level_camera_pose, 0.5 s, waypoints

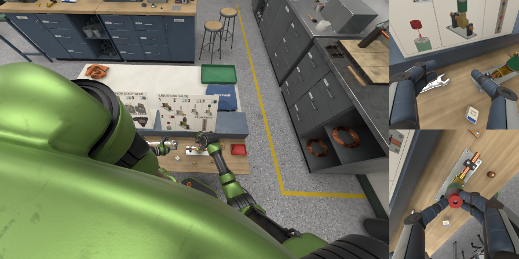R 44 885 327, 0 100 0, 61 0 -79, 20, tips 0 -19 145, 12 18 146, -12 19 147. L -165 886 353, 38 58 72, 89 0 -46, 65, tips 0 42 145, 12 -41 147, -12 -40 146. Base. Head 29 63. Camera 1818, 0 89 45, 100 0 0
R511721332500600500561500421020t500500500i500500500m500500500 L459722338538558572589500454065t500500500i500500500m500500500 B500500500 E500500

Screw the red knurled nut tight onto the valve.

R511721331500600500599500514033t500494500i500507501m500506500 L459722338539558572588500453066i500499500
